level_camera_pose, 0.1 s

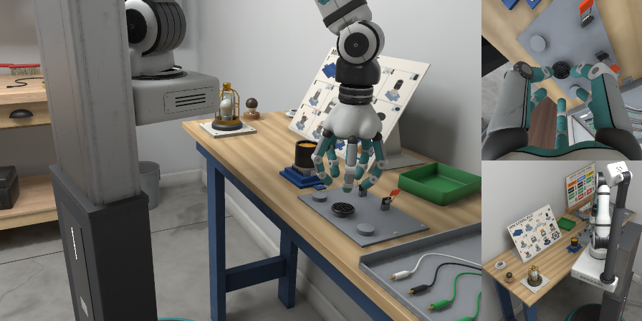R 206 317 745, 0 100 0, 41 0 -91, 55, tips 0 -36 147, 34 -11 147, 21 29 147, -21 29 147, -34 -11 147. Base. Camera 405, 0 36 93, 100 0 0
R552579436500600500541500409055t500500500i500500500m500500500r500500500l500500500 B500500500

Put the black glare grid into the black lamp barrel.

R551581436500600500541500409055
